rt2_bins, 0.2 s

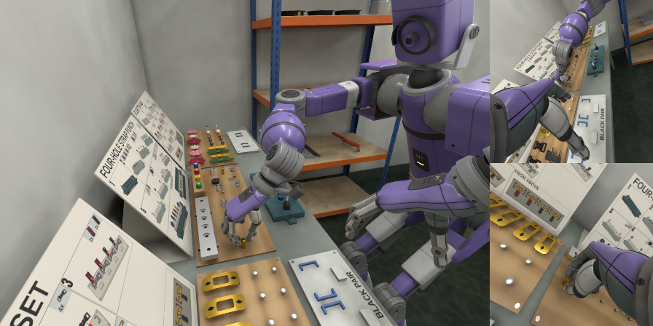R 611 89 31, 0 0 -100, 100 1 0, 13, tips 15 33 125, 23 61 125, 6 61 125, -10 40 66. L 411 315 186, 0 -1 -100, -59 81 -1, 96, tips 15 12 123, 21 -106 124, 4 -106 125, -13 -107 122. Base. Camera 696 554 478, -18 -88 -45, -98 21 -3

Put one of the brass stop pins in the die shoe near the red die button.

0 128 127 126 128 128 128 242 128 130 128 128 125 128 128 126 128 128 128 128 128 128 128 128 128 128 0 128 128 128 128 128 128 128 128 128 128 128 128 128 128 128
